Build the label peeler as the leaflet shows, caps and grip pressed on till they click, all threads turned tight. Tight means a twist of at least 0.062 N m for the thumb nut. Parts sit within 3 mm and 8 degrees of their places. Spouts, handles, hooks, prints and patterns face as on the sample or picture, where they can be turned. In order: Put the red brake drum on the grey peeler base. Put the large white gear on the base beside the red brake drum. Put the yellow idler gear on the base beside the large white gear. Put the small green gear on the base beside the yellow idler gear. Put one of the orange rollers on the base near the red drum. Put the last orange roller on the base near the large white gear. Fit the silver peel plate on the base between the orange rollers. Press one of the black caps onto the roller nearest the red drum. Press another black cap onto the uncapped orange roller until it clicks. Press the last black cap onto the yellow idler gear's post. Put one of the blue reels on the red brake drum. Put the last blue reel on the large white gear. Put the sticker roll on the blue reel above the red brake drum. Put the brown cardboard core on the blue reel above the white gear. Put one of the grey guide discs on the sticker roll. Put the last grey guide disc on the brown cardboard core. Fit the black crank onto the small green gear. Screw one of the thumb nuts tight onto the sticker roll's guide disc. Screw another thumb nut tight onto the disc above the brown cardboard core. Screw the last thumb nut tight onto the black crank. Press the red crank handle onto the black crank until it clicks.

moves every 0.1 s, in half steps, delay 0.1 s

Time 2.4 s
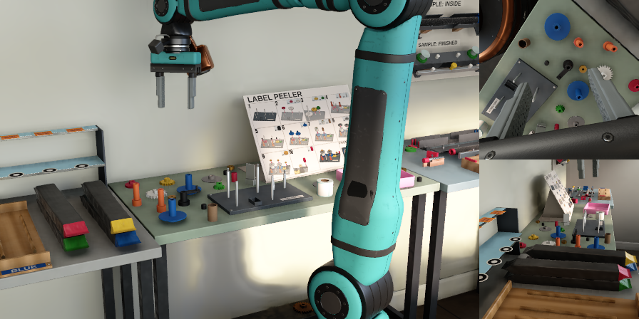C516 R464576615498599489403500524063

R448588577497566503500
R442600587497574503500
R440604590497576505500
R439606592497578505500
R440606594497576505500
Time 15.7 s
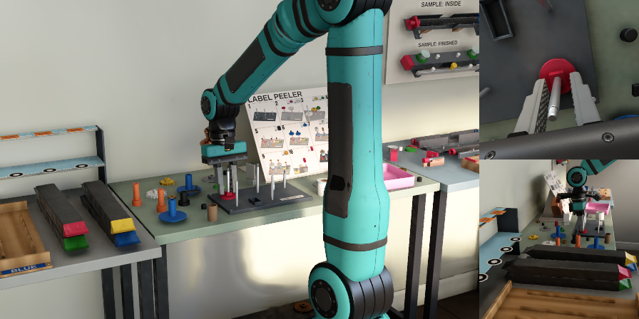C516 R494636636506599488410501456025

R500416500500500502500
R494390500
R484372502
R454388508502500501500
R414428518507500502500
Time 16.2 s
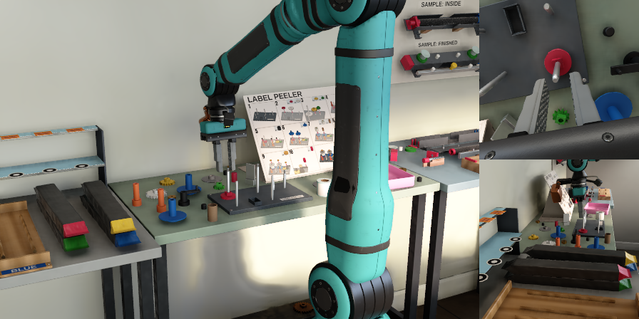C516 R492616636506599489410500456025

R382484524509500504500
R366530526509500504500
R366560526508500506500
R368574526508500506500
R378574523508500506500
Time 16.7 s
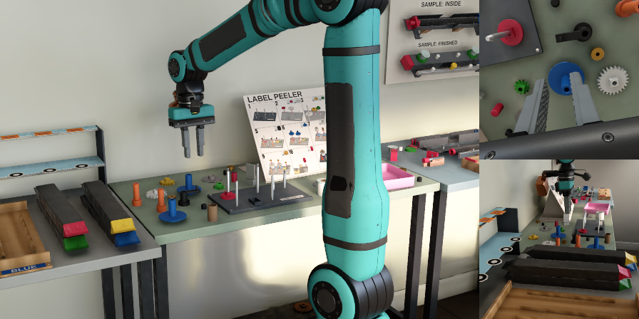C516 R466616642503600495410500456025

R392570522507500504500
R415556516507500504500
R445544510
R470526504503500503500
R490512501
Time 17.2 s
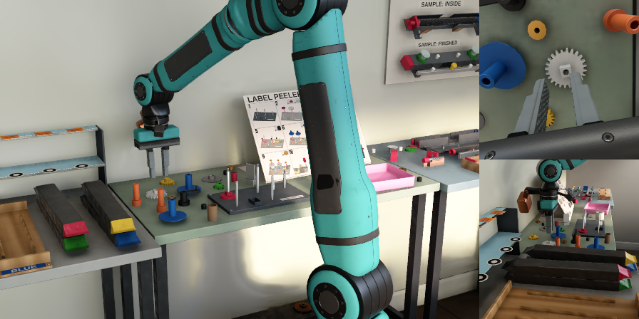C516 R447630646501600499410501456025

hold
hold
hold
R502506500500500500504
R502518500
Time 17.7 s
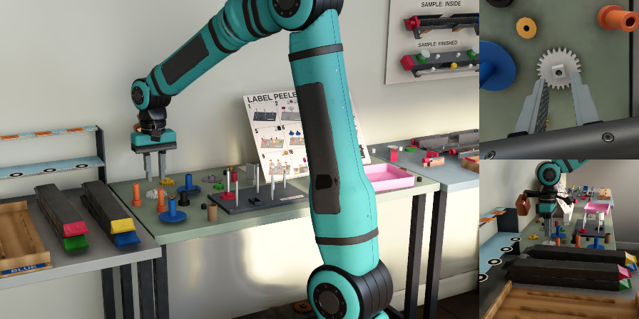C516 R446631646500600500410500456028

R502532500
R500540500
R502536500
R502526500
R502512500
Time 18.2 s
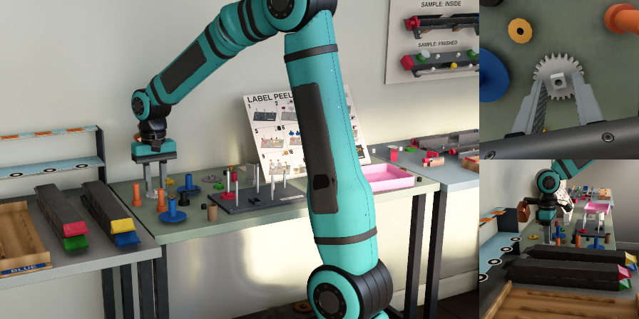C516 R446639646500600500410500456029

hold
hold
R501498498
hold
R501498498500500500471
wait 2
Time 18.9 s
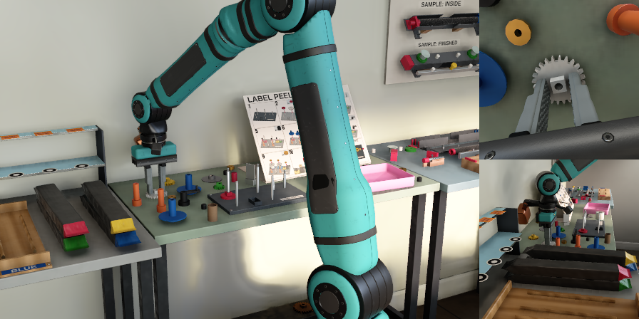C516 R446640646500600500410500456014

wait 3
R502494500
R502482500
R504462499
R518432499
R541406498
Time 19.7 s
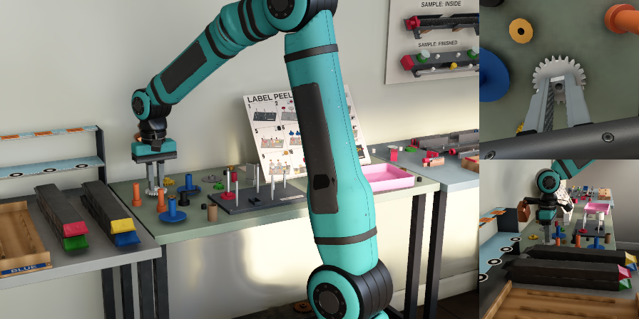C516 R446635646501600500410500456014

R578402497
R612414494
R637438494
R649454495
R653466494
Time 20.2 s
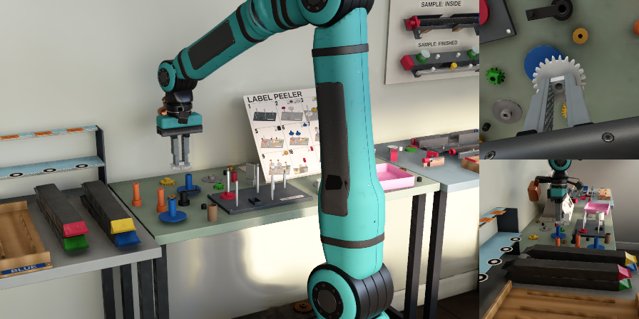C516 R469618645500600499410499456014

R654470496502500500500
R656474495
R653476494
R641484495
R620494494
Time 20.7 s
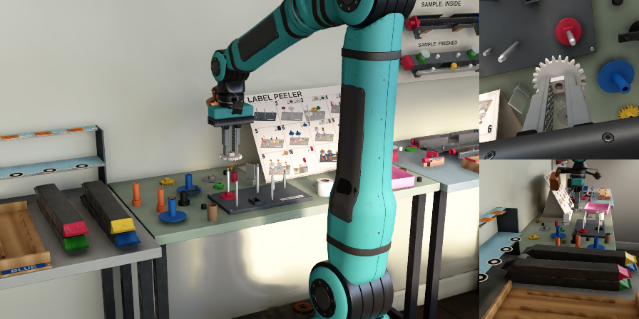C516 R502612644499600500410499456014

R584508497
R549516498
R520516499
hold
hold
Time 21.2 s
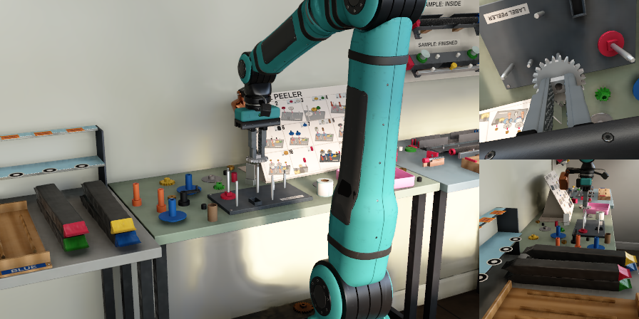C516 R514615644500600500410500456014

hold
hold
hold
R500498500
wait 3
R501506498
R501516498
R501524498
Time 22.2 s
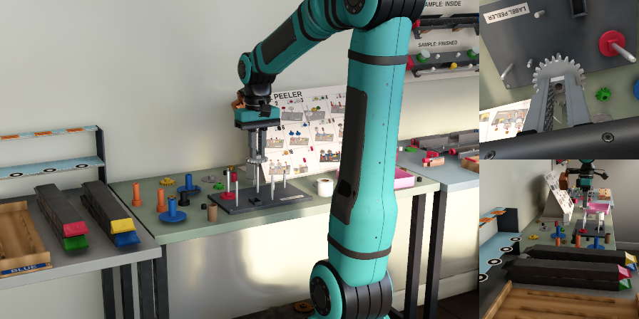C516 R514615644500600500410500456014

R501530498
R501542498
R501558498
R500574500
R500582498
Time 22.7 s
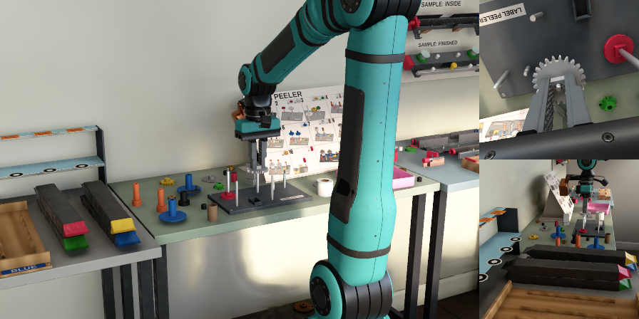C516 R514625644500600500410500456014

R500568500
R500546498
R500520498
hold
hold
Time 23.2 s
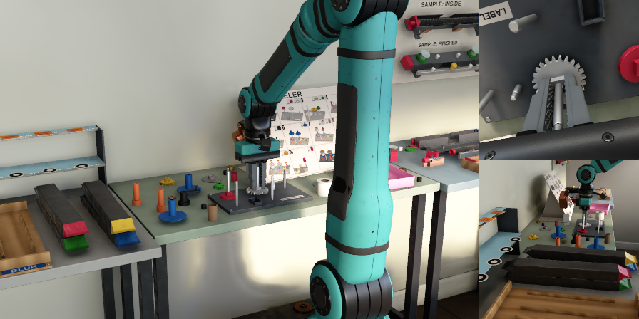C516 R514637644500600500410500456014

hold
R500498498500500500511
hold
hold
R502498500
R502490500
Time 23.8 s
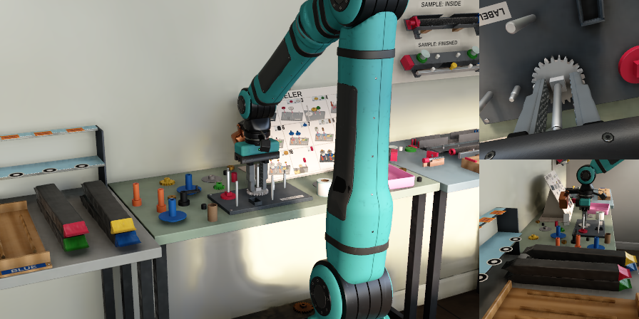C516 R514637644500600500410500456025

R502478500
R500452498
R500424498
R498398500500502500500
R492382502500504500500
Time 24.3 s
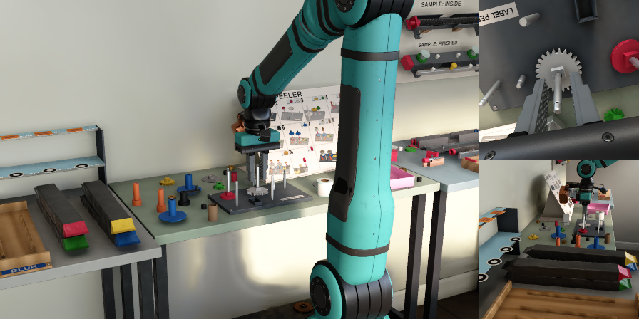C516 R514626644500600500410500456025

R470384512500516500500
R438400524500532500500
R407440538500550500500
R386486548500560500500
R377526550498564500500
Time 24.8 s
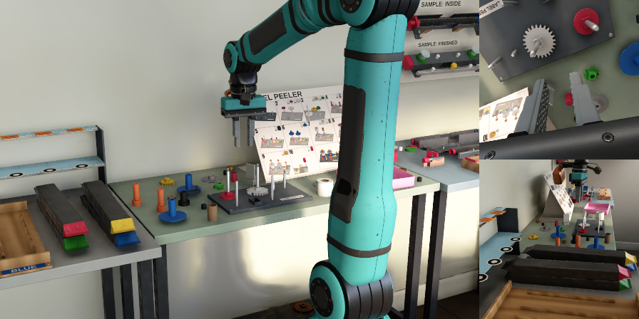C516 R502608649500600500403500476025

R373546551500566500500
R375552551500566502500
R376552548500566502500
R378552548500564502500
R379552550500564502500
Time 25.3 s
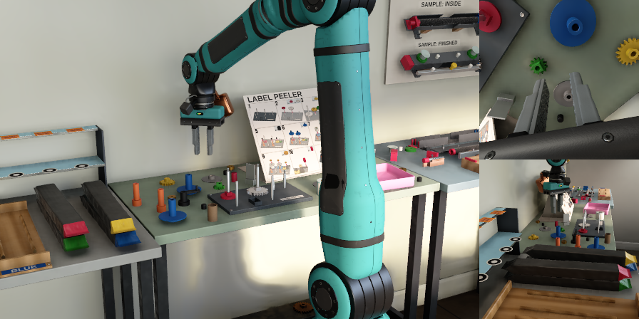C516 R472619661501600500405501530025

R386550548500560502500
R401546540500554502500
R425538530500542502500
R451530519500526500500
R476518510500514500500
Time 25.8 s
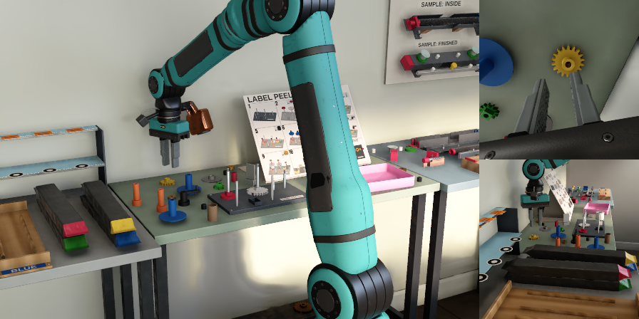C516 R452629669500600500422500562025

hold
hold
R501498498
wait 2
R502498500500500502505
hold
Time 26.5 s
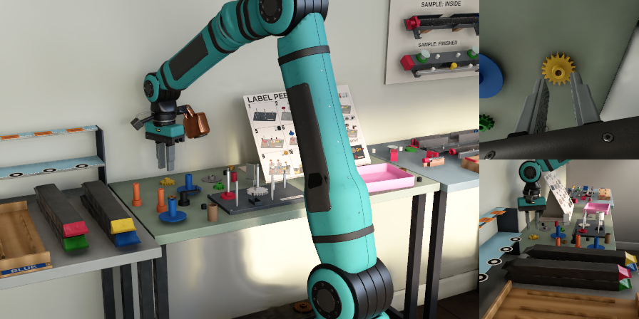C516 R450631670500600500424501565027

R502496500
hold
R501502498
R501510498
R501524498
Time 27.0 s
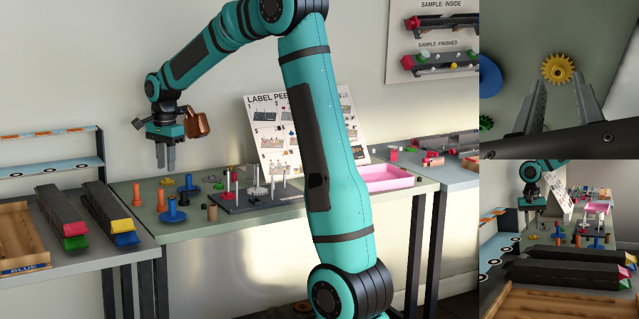C516 R450632670500600500424500565030

R502536500
R502540500
R502532500
R501518498
hold
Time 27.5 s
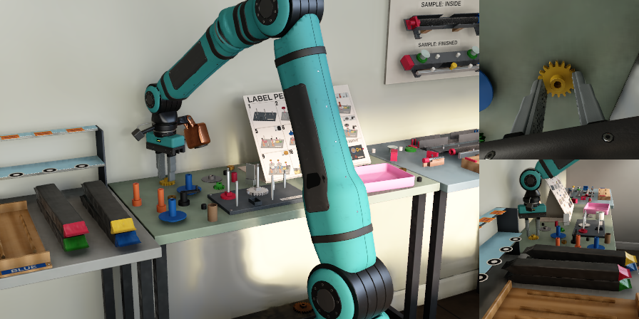C516 R450639670500600500424500565030

hold
R502498500
hold
hold
R502498500500500500470
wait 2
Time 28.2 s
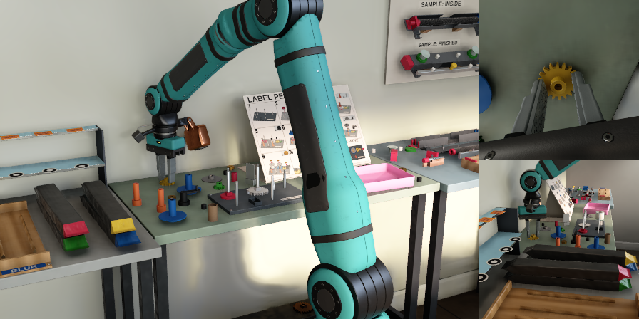C516 R450640670500600500424500565017

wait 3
R505492497
R515482494500502500500
R538468488500506500500
R571454480500512500500
R604444469500516500500
